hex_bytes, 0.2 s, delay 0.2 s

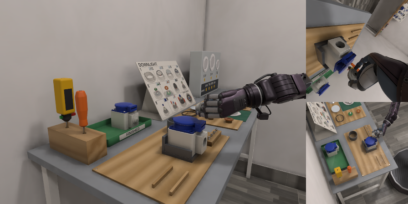R 143 144 539, -73 17 66, -62 23 -75, 17, tips 13 16 104, 17 59 105, 4 33 90, -8 26 75, -17 33 79. Base. Camera 283, 0 23 97, 100 0 0

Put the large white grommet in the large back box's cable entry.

8E38A67067A773075CF94800800800800800800800800800800800800800800800800800800
